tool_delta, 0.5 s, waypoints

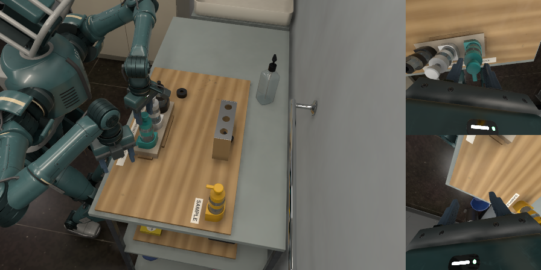R -219 799 539, 0 100 0, 87 0 49, 69. L -169 818 743, -1 100 1, -52 0 -85, 46. Base. Camera 1004, 3 78 63, 100 -3 0

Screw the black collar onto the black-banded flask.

R500500500 L492459457500500492515 B500500500
